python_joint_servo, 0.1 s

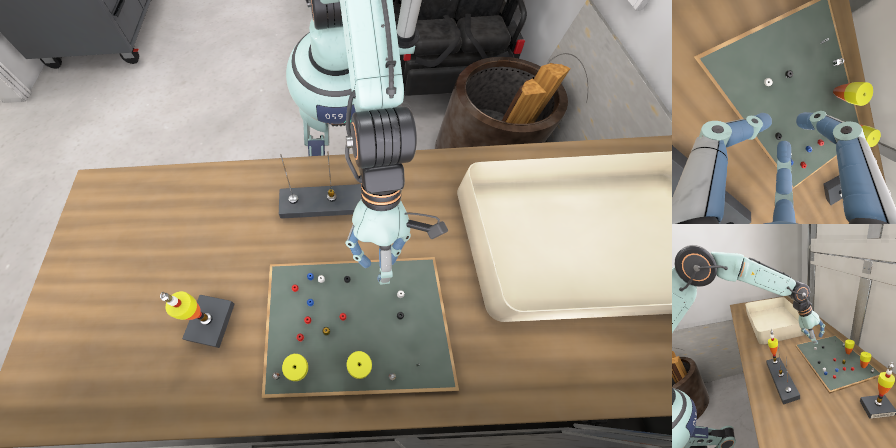R joints -4 28 80 -1 41 62, 634 46 118, 36 2 -93, 51 -84 18, 34, tips 0 -25 146, 22 13 147, -22 13 146. Torso joints 206. Base. Camera 842 -24 689, -46 -1 -89, 5 100 -4
arm.servo_j([-0.073, 0.482, 1.402, -0.022, 0.709, 1.081])
arm.gripper.move(0.034)
arm.move_thumb(0.000, -0.025, 0.146)
arm.move_index(0.022, 0.013, 0.147)
arm.move_middle(-0.022, 0.013, 0.146)
torso.move(0.206)
base.move(0.000, 0.000, 0.000)

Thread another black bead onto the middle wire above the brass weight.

arm.servo_j([-0.104, 0.616, 1.235, -0.030, 0.742, 1.084])
arm.gripper.move(0.035)
arm.move_middle(-0.021, 0.013, 0.146)
